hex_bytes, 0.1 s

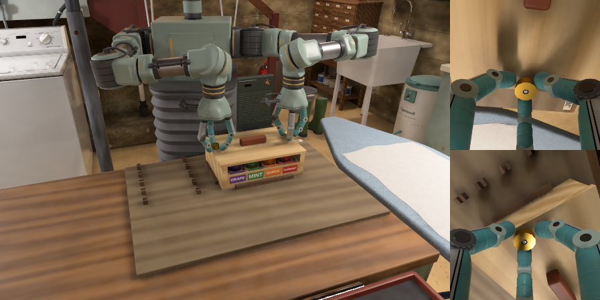R -33 438 849, 0 100 0, 68 0 73, 27, tips 0 -22 146, 19 11 146, -19 10 146. L 193 439 921, 0 100 0, -81 0 59, 25, tips 0 20 146, 18 -10 146, -17 -10 146. Base. Camera 549, 0 47 88, 100 1 0

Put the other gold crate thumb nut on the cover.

8017FE7F67FC7EE52FCB880080080081081080C7F480B7FF7F88068027F77EE56CD218008008008008008007EF7F0802800800800
